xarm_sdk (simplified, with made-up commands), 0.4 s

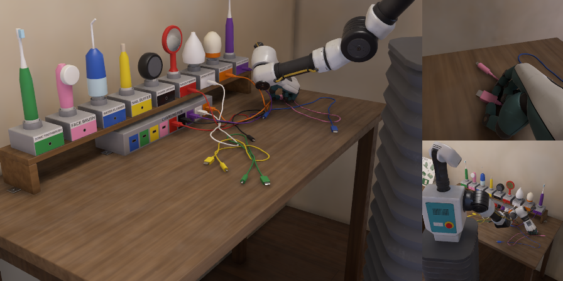R 368 -590 -4, 16 -42 -89, -94 -35 0, 5, tips 18 32 106, 18 60 108, 7 44 69, -10 40 61, -21 39 55. Base. Camera 422 1108 533, 10 -92 -38, -99 -11 -1
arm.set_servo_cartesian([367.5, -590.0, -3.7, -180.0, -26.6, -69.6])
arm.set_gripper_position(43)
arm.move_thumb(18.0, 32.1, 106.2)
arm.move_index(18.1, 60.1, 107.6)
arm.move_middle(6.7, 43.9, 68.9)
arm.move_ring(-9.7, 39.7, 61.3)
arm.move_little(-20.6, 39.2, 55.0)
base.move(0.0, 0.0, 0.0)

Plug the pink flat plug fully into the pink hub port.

arm.set_servo_cartesian([367.0, -589.9, 5.1, -180.0, -26.5, -69.6])
arm.set_gripper_position(0)
arm.move_thumb(20.0, 49.2, 97.1)
arm.move_index(22.1, 43.2, 97.6)
arm.move_middle(6.7, 43.9, 64.1)
arm.move_ring(-9.7, 39.7, 58.3)
arm.move_little(-20.6, 40.3, 52.0)
